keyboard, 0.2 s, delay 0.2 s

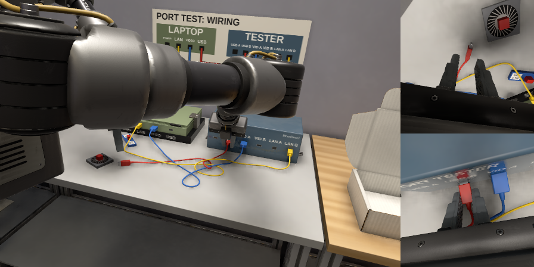R 119 428 865, 13 88 46, 96 0 -27, 16. L -214 399 757, 9 99 4, -36 0 93, 26. Base. Camera 476, 2 42 91, 100 -6 0

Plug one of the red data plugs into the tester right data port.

R> d1 w3 x16
